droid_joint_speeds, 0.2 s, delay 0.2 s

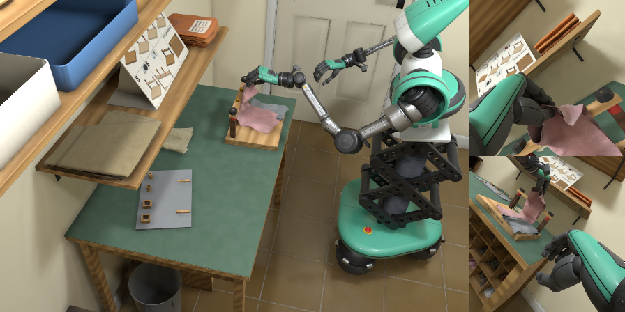R joints -52 73 32 134 4 -3 59, 440 -226 94, 49 31 -81, 69 44 58, 29, tips 15 25 124, 21 69 125, 4 69 125, -12 70 122, -27 71 109. L joints 55 16 -41 91 -19 -52 52, 727 67 220, 73 0 -68, -68 1 -73, 0, tips 15 -39 125, 22 -52 126, 4 -51 126, -12 -47 121, -28 -49 109. Torso joints 196. Base. Camera 368 1669 1286, 19 -71 -67, -97 -26 0

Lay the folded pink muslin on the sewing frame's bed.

[0.00, 0.00, 0.00, 0.00, 0.00, 0.00, 0.00, 0.69, 0.000, 0.000, 0.000, 0.000, 0.000, 0.000, 0.000, 0.000, 0.000, 0.000, 0.000, 0.000, 0.000, 0.000, 0.000, -0.25, 0.10, 0.02, 0.13, -0.22, 0.24, 0.17, 1.00, 0.000, 0.000, 0.000, 0.000, 0.000, 0.000, 0.000, 0.000, 0.000, 0.000, 0.000, 0.000, 0.000, 0.000, 0.000, 0.000, 0.000, 0.000, 0.00]
